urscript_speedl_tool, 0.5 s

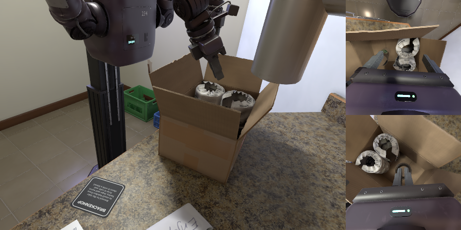R 147 210 580, 50 86 12, 24 0 -97, 7. L 132 183 766, 0 100 0, 59 0 80, 110. Camera 1414, 4 52 85, 100 -8 0

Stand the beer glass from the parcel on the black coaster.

speedl(in_tool([-0.059, -0.004, 0.106, 0.00, -0.01, 0.00]), a=5) # right
rq_move(61) # right
speedl(in_tool([0.000, 0.000, 0.000, 0.00, 0.00, 0.00]), a=5) # left
rq_move(0) # left
